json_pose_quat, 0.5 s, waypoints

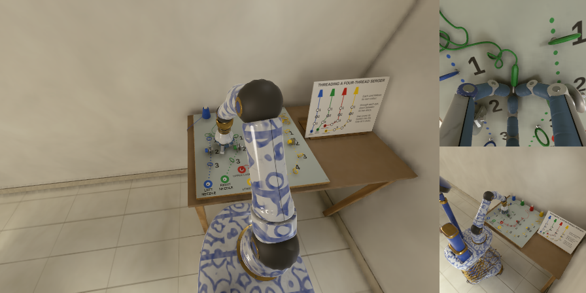R 538 61 780, 7 -1 -100, -72 -69 -4, 12, tips 0 -14 133, 12 7 133, -12 7 133. Base. Head -6 51. Camera 15 142 1455, 62 -7 -78, -11 -99 0
{"arm": {"position": [0.538, 0.061, 0.780], "rotation": [0.008, -0.919, 0.393, -0.036], "gripper": 0.012, "thumb": [0.000, -0.014, 0.133], "index": [0.012, 0.007, 0.133], "middle": [-0.012, 0.007, 0.133]}, "base": [0.000, 0.000, 0.000], "head": [-0.113, 0.897]}

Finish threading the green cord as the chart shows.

{"arm": {"position": [0.538, 0.060, 0.782], "gripper": 0.009, "thumb": [0.000, -0.011, 0.133], "index": [0.009, 0.005, 0.133], "middle": [-0.009, 0.006, 0.133]}, "head": [-0.111, 0.897]}
